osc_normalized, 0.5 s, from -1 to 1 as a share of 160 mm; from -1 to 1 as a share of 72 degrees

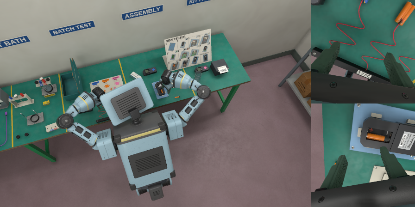R 453 -311 75, -1 0 -100, 92 40 -1, 60. L 461 208 85, 3 1 -100, 27 -96 0, 80. Base. Camera -466 37 1733, 44 -12 -89, -29 -96 -1

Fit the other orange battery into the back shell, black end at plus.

[-0.231, -0.300, -0.013, 0.004, -0.003, 0.494, -0.08, 0.000, 0.000, 0.000, 0.000, 0.000, 0.000, -0.45, 0.000, 0.000, 0.000]
